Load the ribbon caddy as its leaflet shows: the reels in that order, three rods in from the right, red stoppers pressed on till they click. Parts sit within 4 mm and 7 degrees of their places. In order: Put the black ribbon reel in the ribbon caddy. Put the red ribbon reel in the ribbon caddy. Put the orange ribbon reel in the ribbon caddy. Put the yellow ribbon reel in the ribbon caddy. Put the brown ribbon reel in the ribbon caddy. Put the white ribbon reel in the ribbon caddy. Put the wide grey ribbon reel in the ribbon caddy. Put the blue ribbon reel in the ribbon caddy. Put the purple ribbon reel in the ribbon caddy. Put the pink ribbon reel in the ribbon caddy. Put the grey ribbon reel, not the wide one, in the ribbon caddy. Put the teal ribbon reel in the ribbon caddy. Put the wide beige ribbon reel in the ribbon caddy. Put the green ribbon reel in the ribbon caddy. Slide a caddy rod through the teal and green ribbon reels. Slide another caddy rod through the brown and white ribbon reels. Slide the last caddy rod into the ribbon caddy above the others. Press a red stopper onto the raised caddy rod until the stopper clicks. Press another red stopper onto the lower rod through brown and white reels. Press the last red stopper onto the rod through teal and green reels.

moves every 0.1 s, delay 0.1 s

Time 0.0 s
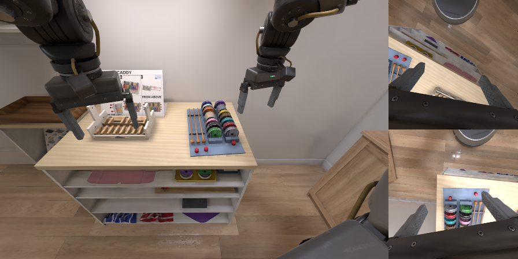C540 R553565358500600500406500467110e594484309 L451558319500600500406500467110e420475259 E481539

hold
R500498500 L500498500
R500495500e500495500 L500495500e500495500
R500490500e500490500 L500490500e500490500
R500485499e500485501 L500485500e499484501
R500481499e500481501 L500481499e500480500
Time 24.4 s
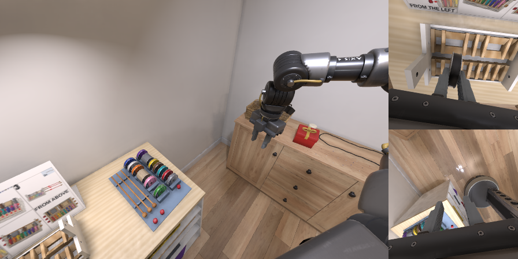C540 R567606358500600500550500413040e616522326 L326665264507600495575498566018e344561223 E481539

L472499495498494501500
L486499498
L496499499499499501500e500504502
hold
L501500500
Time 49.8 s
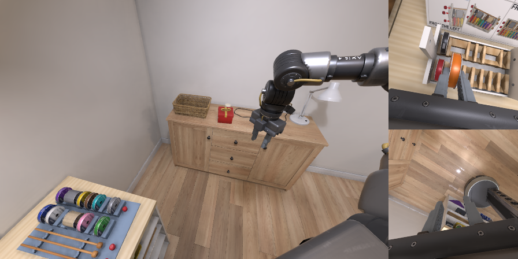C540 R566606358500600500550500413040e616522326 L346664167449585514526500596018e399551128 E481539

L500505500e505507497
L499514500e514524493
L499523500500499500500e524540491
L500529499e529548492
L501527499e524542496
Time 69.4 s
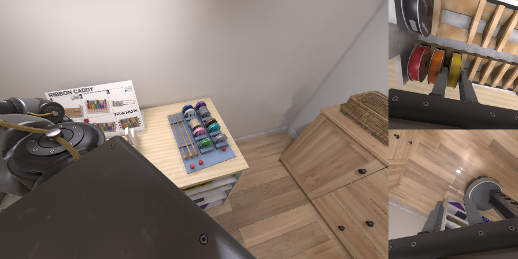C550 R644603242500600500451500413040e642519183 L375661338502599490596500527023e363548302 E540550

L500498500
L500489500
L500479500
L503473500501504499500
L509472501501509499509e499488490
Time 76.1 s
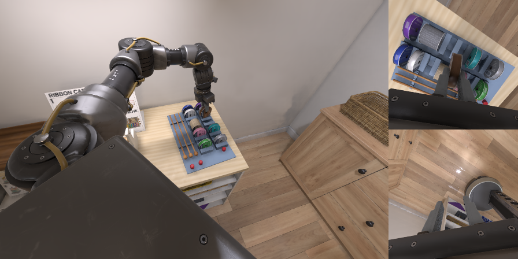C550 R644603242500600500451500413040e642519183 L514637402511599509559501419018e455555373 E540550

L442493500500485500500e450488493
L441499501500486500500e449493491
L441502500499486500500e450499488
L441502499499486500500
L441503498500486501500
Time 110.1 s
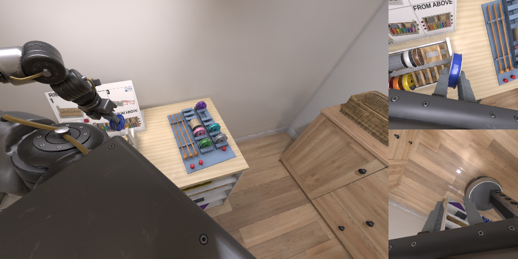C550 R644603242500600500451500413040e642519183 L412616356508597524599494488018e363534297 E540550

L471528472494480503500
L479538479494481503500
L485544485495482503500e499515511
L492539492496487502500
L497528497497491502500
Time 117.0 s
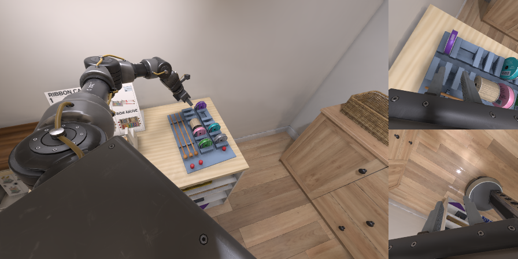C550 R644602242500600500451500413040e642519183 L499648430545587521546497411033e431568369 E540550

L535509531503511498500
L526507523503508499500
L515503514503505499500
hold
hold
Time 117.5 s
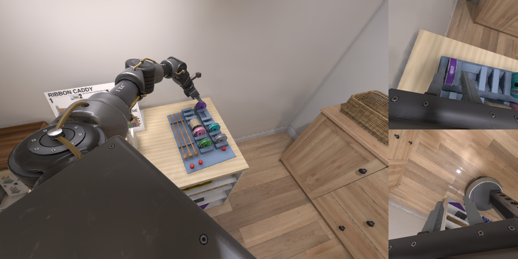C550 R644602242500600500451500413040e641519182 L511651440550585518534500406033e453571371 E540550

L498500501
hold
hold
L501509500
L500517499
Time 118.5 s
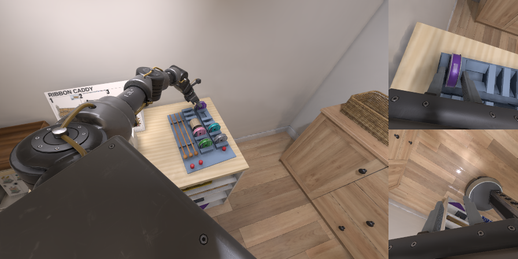C550 R644602242500600500451500413040e642519182 L511662440550585518534500406033e460577369 E540550

L500502500
hold
L499500500500500501478
hold
hold
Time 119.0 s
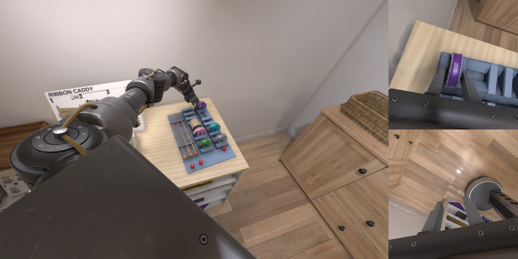C550 R644602242500600500451500413040e642519182 L511663440549585518534500406033e462578369 E540550

hold
hold
hold
hold
hold
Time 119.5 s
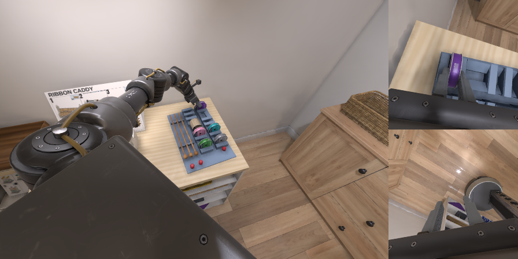C550 R644602242500600500451500413040e642519183 L511663440549585518534500406018e462578369 E540550

L500498500
L500490500
L500480500
L499473500499498500500
L499470498498496501500
L497471494496491502500
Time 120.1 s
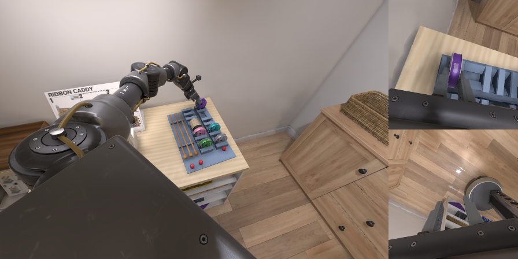C550 R644602242500600500451500413040e642519183 L511653440548586519537500407018e455572371 E540550

L494471488495487504500
L490470479494484505500
L486468470494484505500
L483468463494484505500
L481469458495485505500
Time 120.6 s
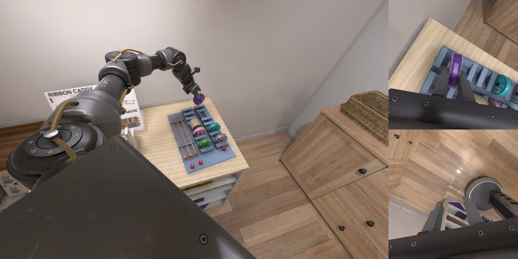C550 R644602242500600500451500413040e642519182 L506639430537590522558496419018e442564371 E540550

L481471456495487504500
L481474454494487504500
L481475454494486504500
L481476453494485505500e484480496
Re500499501 L480476453493484506500e489471497
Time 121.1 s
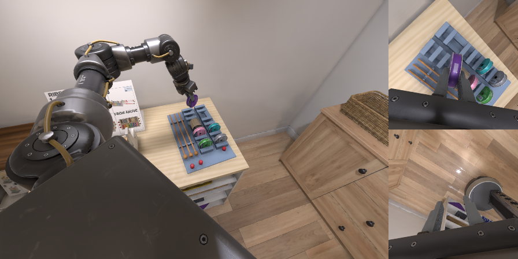C550 R644602242500600500451500413040e642519183 L496624406524594523578495438018e424555368 E540550

L480476452493483506500e494468497
L480476452493483506500e494466496
L480475452493483505500e496465495
L481476454493484505500e498464494
L482478457493485505500e500462493
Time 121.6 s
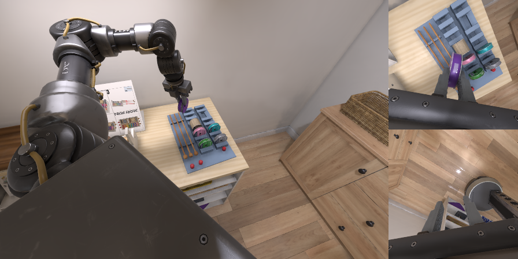C550 R644603242500600500451500413040e642519183 L486612382510598518593497463018e420539365 E540550

L485484466494488505500e501469494
L490488476495492504500e502479496
L495494487497496502500e502490498
L498498496498498501500e501495499
hold
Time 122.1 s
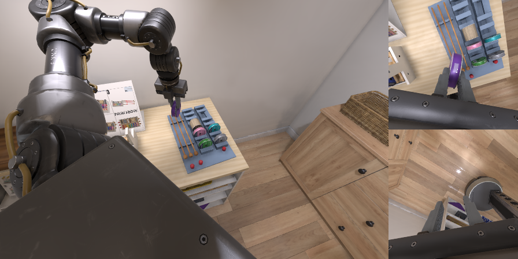C550 R644603242500600500451500413040e642519183 L481606372504599514597500475018e420529363 E540550

hold
hold
B500500503
B500500513
B500500528
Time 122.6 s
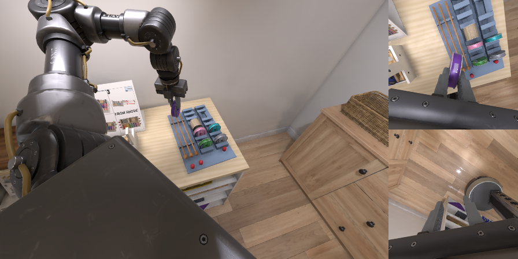C550 R644603242500600500451500413040e642519182 L481606372503599513597500476018e420529364 E540550

R499499502 L498501500 B500500542
L497501501 B500500553
R498499502 B500500562
L498500500 B500500569
R500500500 B500500573
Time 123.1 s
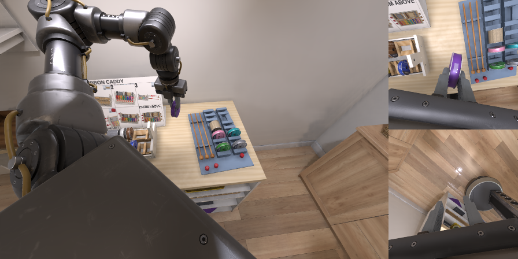C550 R644602242500600500451500413040e641519179 L481606372503599513597500476018e424529365 E540550

R500500500 B500500572
B500500569
B500500564
B500500554
B500500543
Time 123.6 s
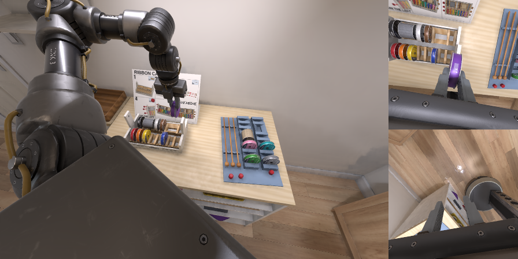C550 R644602242500600500451500413040e642519183 L481606372504599513597500476018e420529363 E540550

R501500498 L501499499 B500500530
L502499499 B500500517
R501501497 L503499499
hold
hold
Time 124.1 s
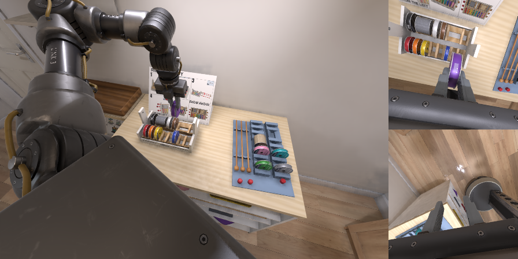C550 R644603242500600500451500413040e642519183 L481606372503599513597500476018e420529363 E540550

hold
hold
L500511500e502501501
L501524500e504504503
L502539500500501500500e506513506
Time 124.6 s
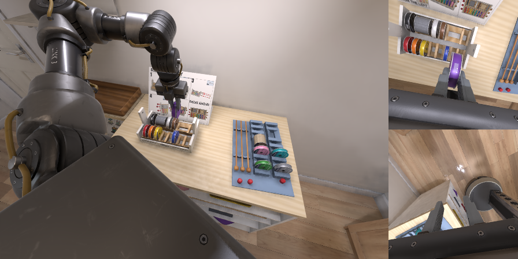C550 R644602242500600500451500413040e642519183 L481609372503599513597500476018e420529363 E540550

L503549501e508520508
L502554501
L502552501501501499500
L502541500
L501529499
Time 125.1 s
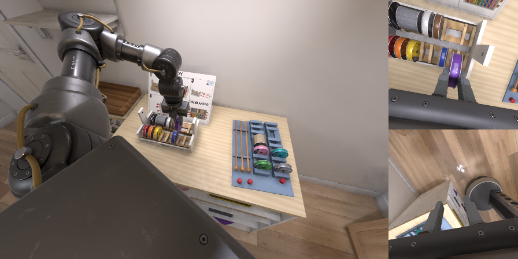C550 R644603242500600500451500413040e642519182 L483633372503599513597500474018e425539367 E540550

L501514499
hold
L500500500
hold
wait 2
L500509499
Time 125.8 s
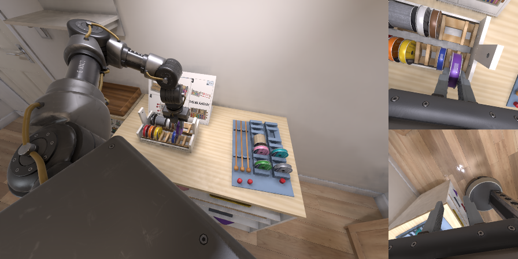C550 R644603242500600500451500413040e642519183 L483639372504599514597500474018e426543368 E540550

L500519499
L500527500
L500530501500500500500e505522503
L500530500e503523502
Re500500500 L499526499e503520501
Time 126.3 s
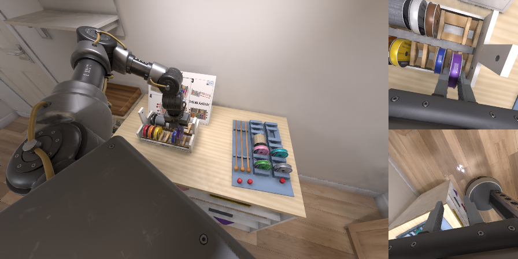C550 R644603242500600500451500413040e642519183 L483649372503599513597500474018e428549369 E540550

L500521500e503514500
L500519499e503511501
L500514500e502509500
L500509500
hold
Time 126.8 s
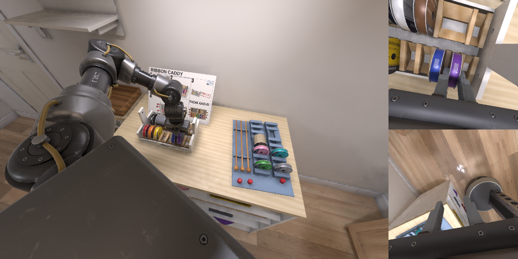C550 R644602242500600500451500413040e642519183 L483660372504599513597500474018e430557370 E540550

hold
L500500500
hold
hold
L500500500500500500514
L500500500500500500505
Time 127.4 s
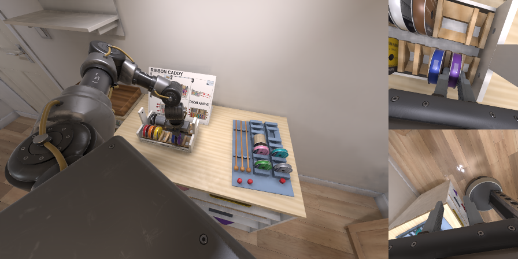C550 R644603242500600500451500413040e642519183 L483661372504599513597500474021e430557370 E540550

hold
hold
hold
hold
L500494500
L499484500
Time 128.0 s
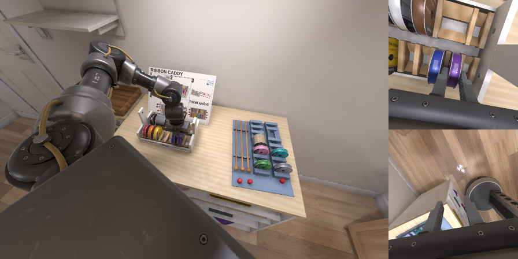C550 R644603242500600500451500413040e642519183 L483661372504599513597500474023e430557370 E540550

L500476499500502500500
L503474498501507499500
L509475495501512499509
L516479491501516498500
L528483485501519498500
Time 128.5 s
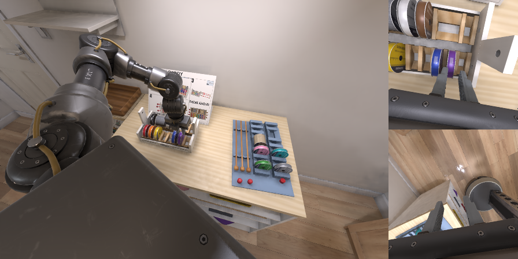C550 R644602242500600500451500413040e642519183 L486648370508599514592499460028e428551369 E540550

L537489479501520498500e529491507
L545494474502519498500
L549498471502517498500
L550501472501516497500
L548503474501518497500
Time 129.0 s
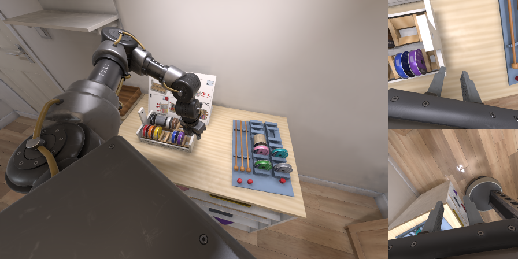C550 R644602242500600500451500413040e642519183 L506645359515598513576497435032e443549372 E540550

L547504478501519497500
L548504481501520497500e543504499
L551504485501520497500e543502497
L552503488502520497500e540504495
L553503492502519497500e537507494
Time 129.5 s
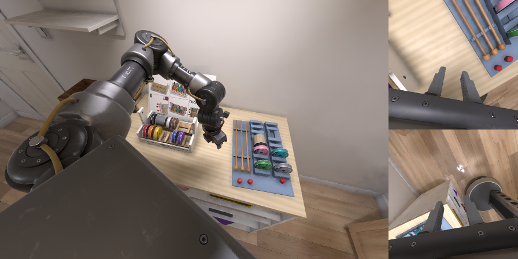C550 R644602242500600500451500413040e642519183 L531647349523597509550496413032e466551372 E540550

L554504495502519497500e537506492
L555504499501520497500
L556504503501520497500
L556503506502519497500
L557504508502519497500
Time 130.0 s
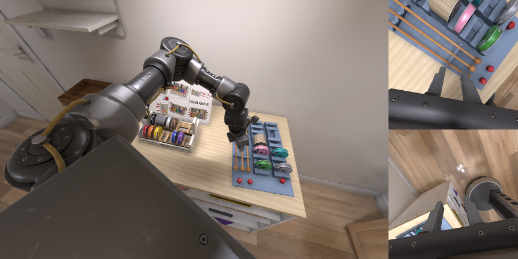C550 R644602242500600500451500413040e642519183 L561649348530596502514497401032e489555366 E540550

L555504509502519497500
L552504510502519497500
L544503509502516497500
L534502507501512497500
L520500505501507498500
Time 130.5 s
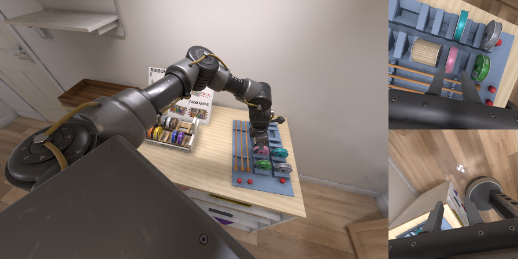C550 R644603242500600500451500413040e642519183 L584651352533594495486500401032e504558359 E540550

L508500503
L501500501
hold
hold
hold
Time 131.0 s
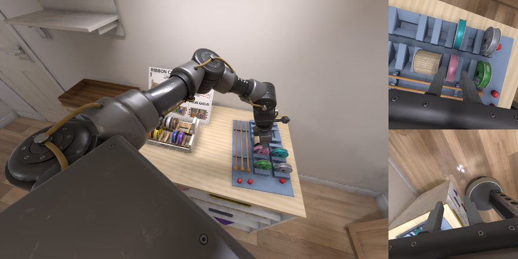C550 R644603242500600500451500413040e642519183 L588651353534594494482501402032e508558356 E540550

hold
L499500500
hold
L499500501
hold
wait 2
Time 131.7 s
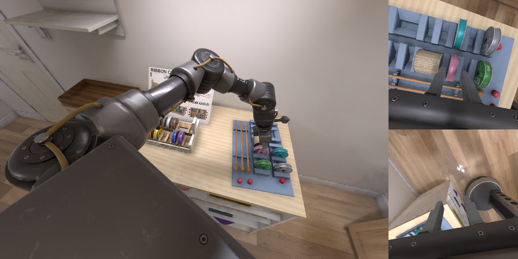C550 R644603242500600500451500413040e642519183 L588651353534594494482501402032e508558356 E540550

L500509500499500500500
L500518500
L500524500
L500522500
L500518499
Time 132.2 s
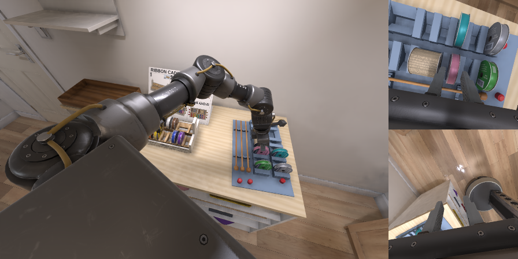C550 R644603242500600500451500413040e642519183 L587659353533594493482499402032e509564355 E540550

L500511500
L500506500
hold
hold
L499499500500500500478
hold
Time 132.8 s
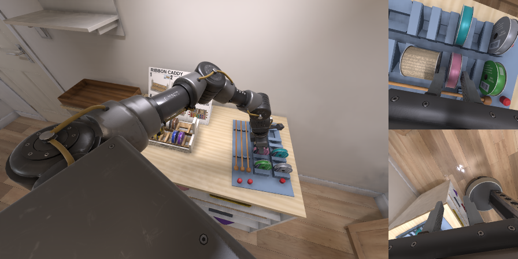C550 R644603242500600500451500413040e642519183 L588663353534594493482500402032e510567354 E540550

hold
L500500500
hold
hold
L500498500
L500489500
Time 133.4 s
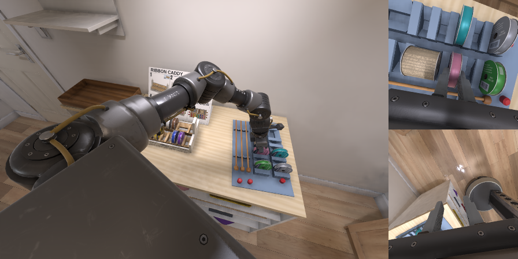C550 R644603242500600500451500413040e642519183 L588662353534594493482500402018e510567354 E540550

L500478500
L499469500500498501500
L496464501499495501500
L486458503499490501500e484468513
L475454505499487502500
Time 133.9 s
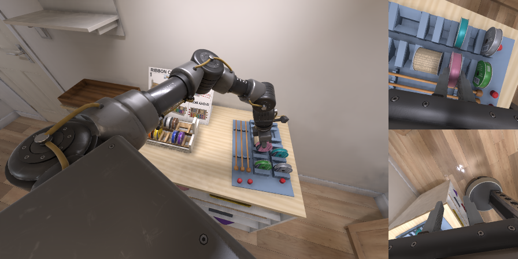C550 R644603242500600500451500413040e642519183 L585647354533594496489499401018e505555358 E540550

L466454506498487502500
L461455507498488502500
L457458507499490502500
L456460507499491502500
L455461507499490502500
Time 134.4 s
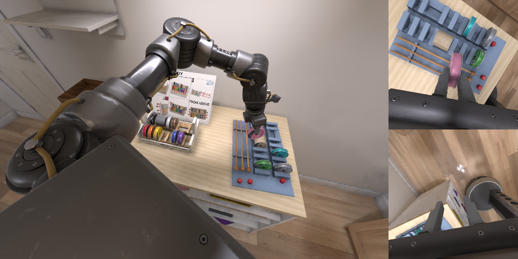C550 R644602242500600500451500413040e642519182 L566624357532595501509498400018e487539366 E540550

L454462508498489502500
L453462508498488502500
L453463508498488503500e459473502
L453463508499488503500e459472499
L454463508499488503500
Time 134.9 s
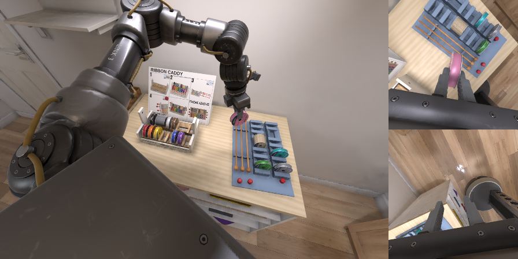C550 R644602242500600500451500413040e642519182 L543606361528596505529496404018e465527369 E540550

L453462508499487502500
L453462508498488502500e456472490
L453462508498488502500e456467485
L453462508498488502500e458468482
L452464507499487503500e458472480
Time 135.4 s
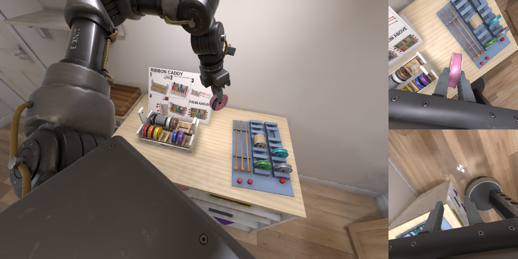C550 R644603242500600500451500413040e642519182 L522588365525596508547495412018e447516365 E540550

L451468508499485503500e459477479
L451479508498483503500e461483480
L453494508498481503500e467494486
L460516507498480503500e476508496
L470536506498480503500e487517504
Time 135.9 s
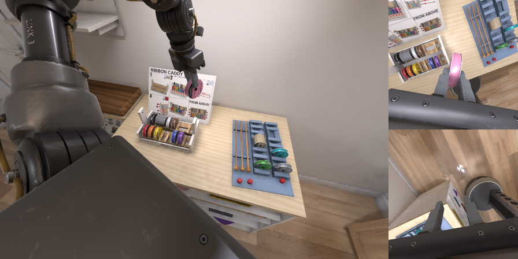C550 R644603242500600500451500413040e642519183 L499578369519597512570495429018e426507356 E540550

L482551504498483503500
L492556502498485503500
L497559500499487502500
L499559499499487501500
L498559499499488501500
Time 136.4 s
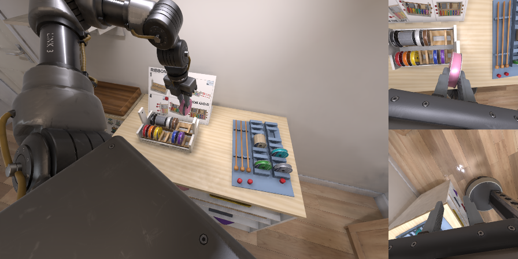C550 R644603242500600500451500413040e642519182 L492605370510599513587498451018e426518361 E540550

L498559500499488501500e517535516
L499557501500488501500e516538515
L500553500500489501500e513541513
L500542500500492501500e509535509
L500530500500494501500
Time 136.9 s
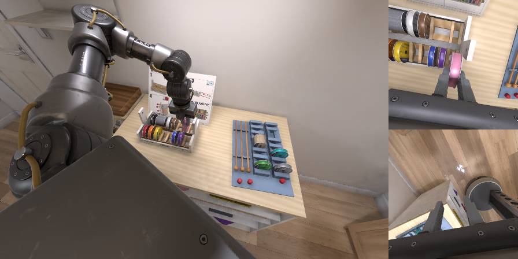C550 R644603242500600500451500413040e642519182 L491634370505599513595499470018e434536369 E540550

L500515500500497500500
hold
hold
hold
hold
hold
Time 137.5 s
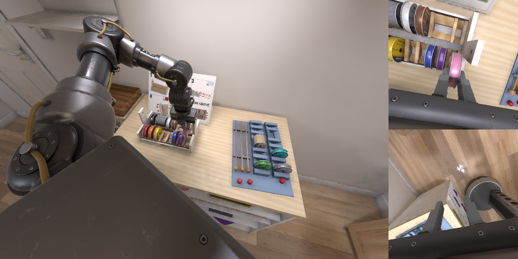C550 R644603242500600500451500413040e642519183 L491639370504599513596500474018e436542371 E540550

L500509500
L500519499
L499528499
L500531500
L500530500
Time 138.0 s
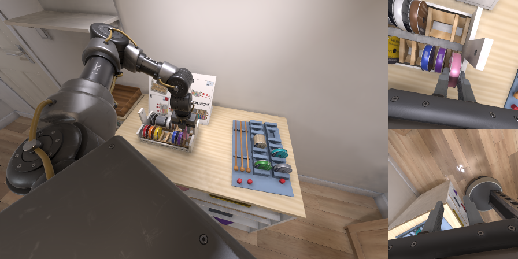C550 R644603242500600500451500413040e642519183 L491648370504599513596500474018e437547371 E540550

Re499500500 L500526500e502523501
L500522500e500520500
L499520500500499500500e502518499
L500514500e503510500
L500509500
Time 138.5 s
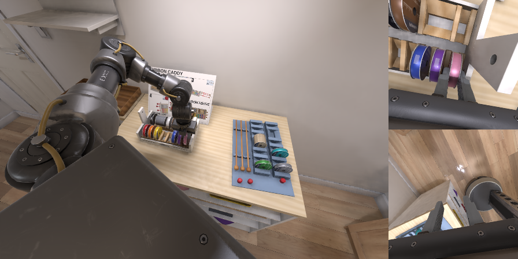C550 R644602242500600500451500413040e642519183 L491660370503599513597500474018e439557372 E540550

L500505499
hold
hold
hold
L500501501500500500514
L500501500500500500505
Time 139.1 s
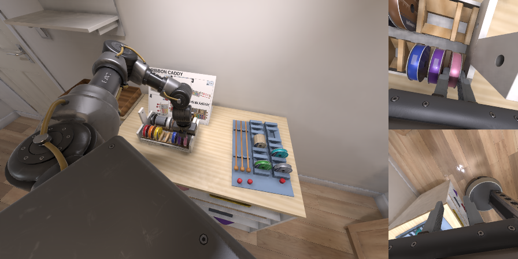C550 R644603242500600500451500413040e642519183 L491661370504599513597500474018e439558372 E540550

hold
hold
L500498501
L499488500
L500478500500501500500
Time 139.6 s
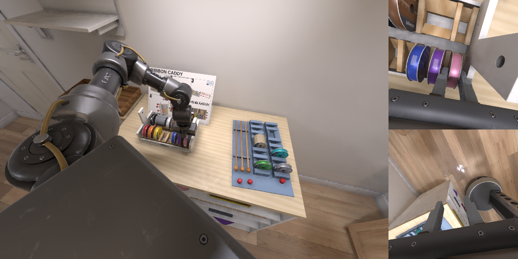C550 R644603242500600500451500413040e642519182 L491660370504599513597500474023e439557371 E540550

L503473499501505499500
L507474498501510499509
L515478495501516499500
L527482491501519498500
L540487486501520497500e530491504
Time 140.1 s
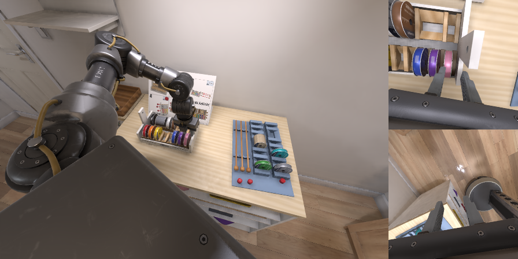C550 R644603242500600500451500413040e642519183 L497648368509599514590498456032e439551372 E540550

L550491482502519497500
L555496481502517498500
L558499480501516498500
L558502479501517498500
L557503479501518497500e550503495
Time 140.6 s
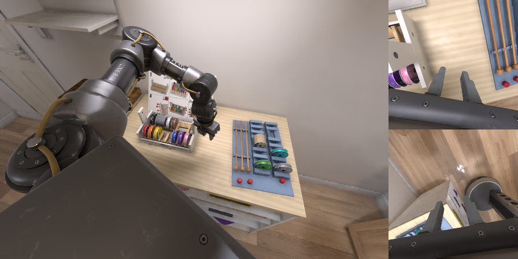C550 R644602242500600500451500413040e642519183 L524646358517598512571497430032e464550372 E540550

L556504480502519497500
L557503479502519497500
L558504478501519497500
L557503479501519497500
L557503480502520497500e543504483
